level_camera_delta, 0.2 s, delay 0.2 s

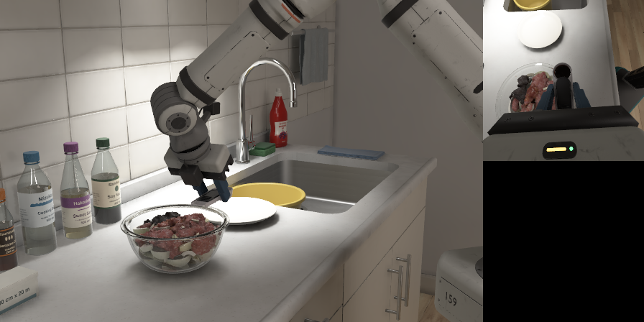R -57 320 1051, 24 81 53, 91 0 -42, 36. Camera 475, 0 24 97, 100 1 0

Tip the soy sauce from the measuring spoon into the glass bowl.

R421508476501510500490
